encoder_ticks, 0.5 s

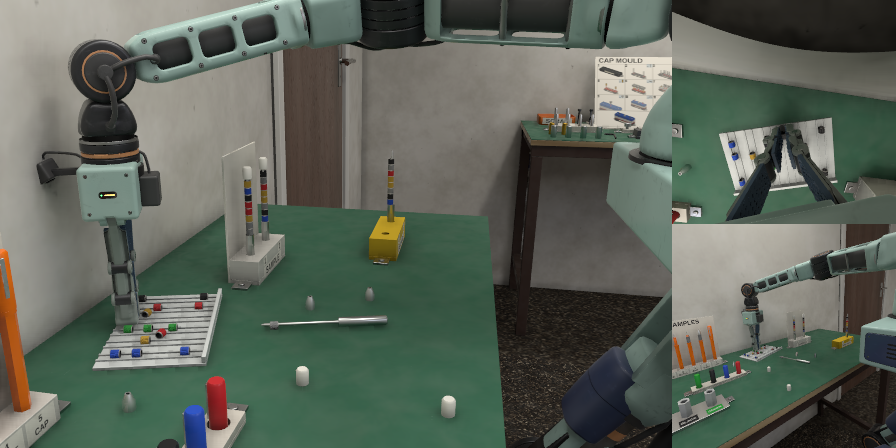R joints 19 85 70 58 105 -76 -167, 678 83 26, 0 0 -100, 38 -93 1, 8. Torso joints 345. Base. Camera 298 717 340, 18 -94 -29, -98 -18 0
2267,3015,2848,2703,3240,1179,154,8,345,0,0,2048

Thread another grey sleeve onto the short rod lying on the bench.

2355,2973,2868,2891,3223,1191,273,4,345,0,0,2048
